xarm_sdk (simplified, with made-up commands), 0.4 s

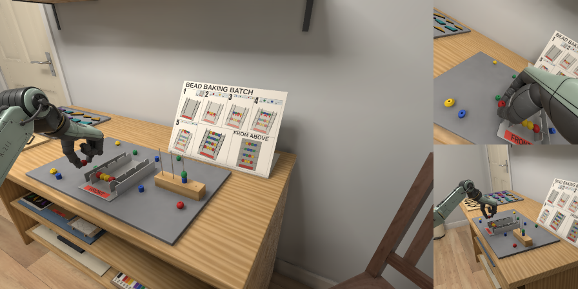R 555 154 839, 3 17 -98, 99 -17 0, 6, tips 19 36 149, 21 69 150, 8 53 80, -13 49 72. Base. Camera 90 -430 1208, 85 27 -45, 30 -95 1
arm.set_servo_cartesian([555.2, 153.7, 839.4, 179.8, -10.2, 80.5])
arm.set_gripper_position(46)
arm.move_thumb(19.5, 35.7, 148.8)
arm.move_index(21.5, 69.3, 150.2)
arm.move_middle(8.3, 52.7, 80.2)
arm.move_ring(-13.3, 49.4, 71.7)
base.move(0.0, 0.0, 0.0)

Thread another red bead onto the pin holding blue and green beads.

arm.set_servo_cartesian([561.4, 71.7, 884.4, 180.0, -10.0, 80.4])
arm.set_gripper_position(0)
arm.move_thumb(20.1, 41.4, 147.2)
arm.move_index(22.3, 63.7, 148.6)
arm.move_middle(8.3, 53.2, 79.1)
arm.move_ring(-13.3, 49.9, 70.6)
base.move(-0.1, 0.0, 0.0)
